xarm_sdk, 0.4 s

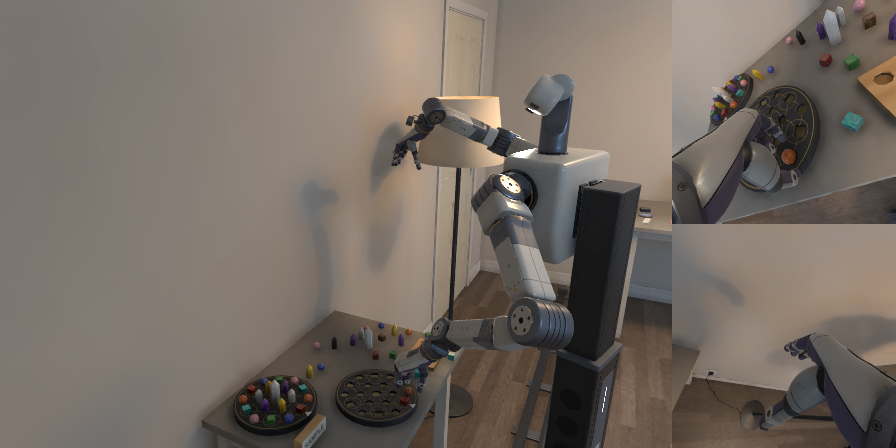R 605 -54 572, 0 0 -100, 100 0 0, 96, tips 15 -12 123, 21 106 124, 4 106 125, -13 107 122, -28 104 102. L 215 367 39, 0 0 -100, -90 -44 0, 29, tips 15 -16 124, 15 -77 125, 7 -44 74, -10 -40 65, -22 -39 59. Camera -528 1269 886, 72 -62 -30, -66 -75 -2
right.set_servo_cartesian([605.4, -53.8, 572.0, -180.0, 0.0, 90.0])
right.set_gripper_position(850)
right.move_thumb(15.0, -12.0, 123.1)
right.move_index(21.1, 105.6, 124.2)
right.move_middle(4.0, 106.3, 125.3)
right.move_ring(-12.5, 106.7, 121.6)
right.move_little(-28.1, 104.4, 102.2)
left.set_servo_cartesian([215.1, 367.5, 38.8, 180.0, 0.0, -63.8])
left.set_gripper_position(256)
left.move_thumb(15.2, -16.3, 124.3)
left.move_index(15.3, -76.8, 125.3)
left.move_middle(6.5, -43.6, 74.1)
left.move_ring(-9.8, -40.1, 64.5)
left.move_little(-21.8, -39.4, 58.6)

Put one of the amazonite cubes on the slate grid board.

right.set_servo_cartesian([605.4, -53.9, 572.1, -180.0, 0.0, 89.9])
left.set_servo_cartesian([244.7, 305.8, 48.0, 179.9, 0.0, -50.7])
left.set_gripper_position(259)
left.move_thumb(15.3, -16.1, 124.4)
left.move_index(15.5, -77.2, 125.5)
left.move_middle(6.7, -43.7, 74.0)
left.move_ring(-9.8, -40.1, 65.8)
left.move_little(-21.7, -39.5, 59.0)
